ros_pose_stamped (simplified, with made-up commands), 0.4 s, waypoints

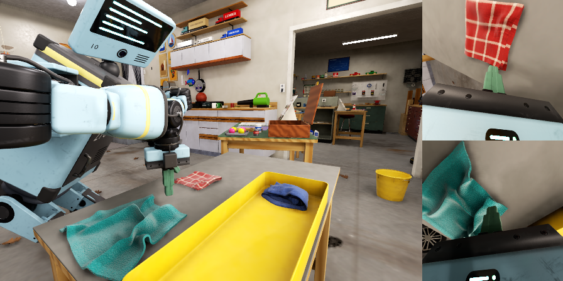R 377 -288 71, -2 1 -100, 95 32 -1, 0. L 379 -56 54, 37 35 -86, -63 -59 -51, 0. Base. Camera 449 -815 302, 9 98 -18, 100 -9 -2
right_pose: {position: {x: 0.3770, y: -0.2878, z: 0.0706}, orientation: {x: -0.584, y: -0.812, z: 0.002, w: 0.008}}
right_gripper: {position: 0.0000}
left_pose: {position: {x: 0.3786, y: -0.0564, z: 0.0539}, orientation: {x: -0.885, y: 0.384, z: -0.101, w: 0.242}}
left_gripper: {position: 0.0000}
base: {forward: 0.0000, left: 0.0000, turn_left: 0.000}

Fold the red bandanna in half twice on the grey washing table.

right_pose: {position: {x: 0.3772, y: -0.2875, z: 0.0712}, orientation: {x: -0.585, y: -0.811, z: 0.002, w: 0.007}}
right_gripper: {position: 0.0005}
left_pose: {position: {x: 0.3736, y: -0.0608, z: 0.0478}, orientation: {x: -0.889, y: 0.367, z: -0.106, w: 0.253}}
base: {forward: -0.0001, left: -0.0003, turn_left: 0.000}
